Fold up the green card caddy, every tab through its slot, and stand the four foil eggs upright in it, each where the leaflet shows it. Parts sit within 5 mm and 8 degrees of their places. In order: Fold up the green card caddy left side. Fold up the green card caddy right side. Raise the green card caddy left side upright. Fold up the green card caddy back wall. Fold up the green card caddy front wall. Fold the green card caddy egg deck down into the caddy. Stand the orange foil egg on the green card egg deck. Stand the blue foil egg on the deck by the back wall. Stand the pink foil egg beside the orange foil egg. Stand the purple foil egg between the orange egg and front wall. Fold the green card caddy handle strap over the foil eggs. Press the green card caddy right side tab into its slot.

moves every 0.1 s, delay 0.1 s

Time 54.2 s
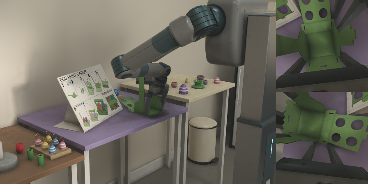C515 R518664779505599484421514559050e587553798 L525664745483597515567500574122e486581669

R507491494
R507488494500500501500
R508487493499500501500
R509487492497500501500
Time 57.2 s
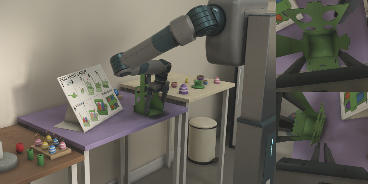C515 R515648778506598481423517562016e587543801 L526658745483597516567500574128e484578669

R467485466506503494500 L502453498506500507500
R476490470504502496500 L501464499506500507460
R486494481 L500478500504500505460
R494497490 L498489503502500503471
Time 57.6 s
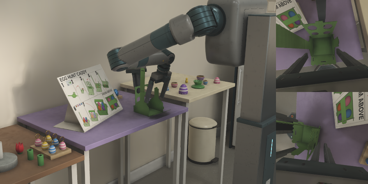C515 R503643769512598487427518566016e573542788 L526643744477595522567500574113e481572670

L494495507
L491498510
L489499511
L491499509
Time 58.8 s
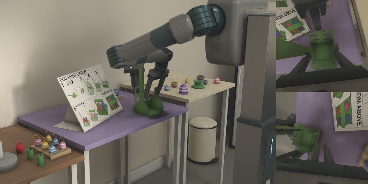C515 R501642766513598488427518566016e571542786 L522640748474594523567500574096e481570671

hold
hold
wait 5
L501499500500500500488
hold
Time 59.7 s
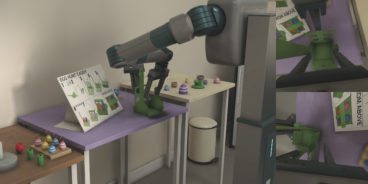C515 R501642766513598488427518566016e571542786 L522640748475594523567500574096e481569672

hold
hold
L501499499
L504499496
L508499492
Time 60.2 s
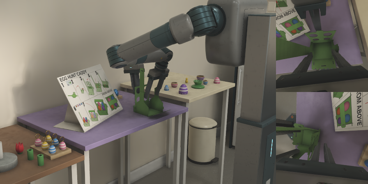C515 R501642766513598488427518566016e571542786 L522640748475594523567500574084e480569672

L516502485496500496500
L525505478492500492477
L535514469488500487500
L542522463486500484500e506516494
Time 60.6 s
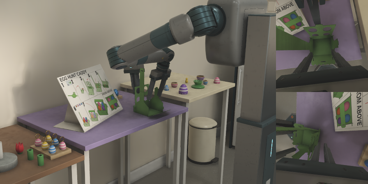C515 R501642766513598488427518566016e571542786 L527641743479596519567500574067e481571671

L541529463485500483500
L535532468486500484500
L526528477489500487500
L518521485492500491500
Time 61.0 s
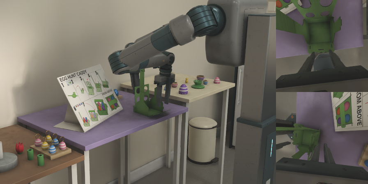C515 R502642766513598488427518566016e571542786 L538650732496600504567500574061e483576669

L511513491495500495500
L506506496
hold
hold
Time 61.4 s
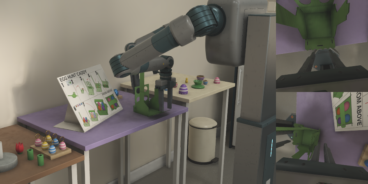C515 R501642766513598488427518566016e571542786 L542655730502600498567500574061e485580668

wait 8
R507498499500504500500 L501511496500504500500
R512497498500507500506 L501521492500507500500
R513496497500507499500 L500525491
R511497496499504499510 L500522495500504500500
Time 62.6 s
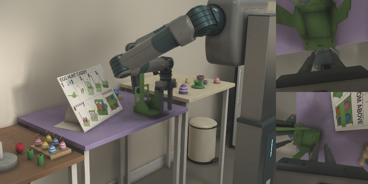C515 R503642766513598488429518568022e572541787 L542657729502600498570500572061e485581667

R508498495498502497500 L499514498
R507500494496501497510 L499509500
R508502493496500496500
R509504492497500497507
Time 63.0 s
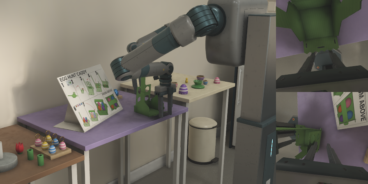C515 R505642765514598485432520571041e573541788 L541663728502600498572500569061e486583666

R509506492497500497500 L501500500
R508507492
hold
hold
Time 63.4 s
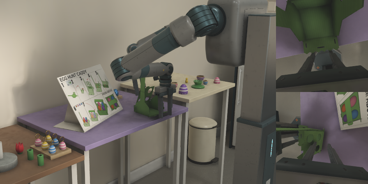C515 R508643763517597482433525570048e573543788 L541664728502600498572500569061e486583665

hold
hold
hold
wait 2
R504502496499500499506 L502500499
